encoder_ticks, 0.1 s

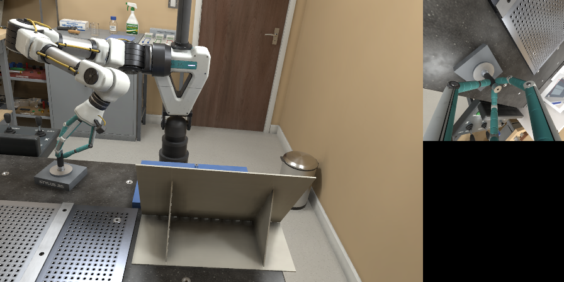R joints 126 62 -120 119 -102 107 -44, 437 -403 98, 4 -57 -82, 7 -82 57, 14, tips 0 -14 198, 14 3 198, -10 8 199. Torso joints 282. Base. Camera 1461 -139 680, -87 19 -45, 15 98 11
3486,2755,685,3402,884,3271,1546,14,0,-14,198,14,3,198,-10,8,199,282,0,0,2048

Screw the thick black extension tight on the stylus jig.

3478,2741,687,3379,896,3282,1573,37,0,15,187,-29,-8,177,24,-17,177,282,0,0,2048
